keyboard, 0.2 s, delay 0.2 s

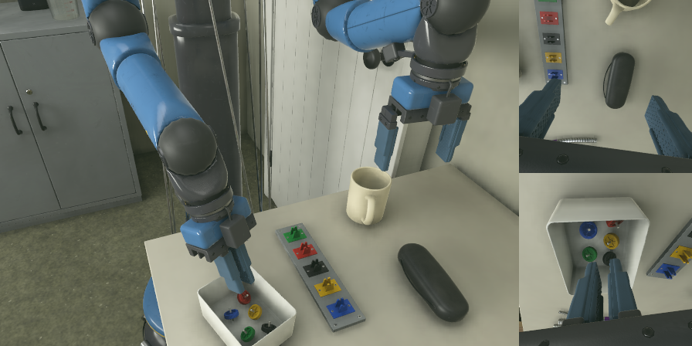R -29 510 418, 29 93 -21, 65 -3 76, 12. L 235 359 529, 0 100 0, 97 0 22, 94. Camera 602, 0 60 80, 100 0 0

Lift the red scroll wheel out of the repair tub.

R> f1 w2 l1
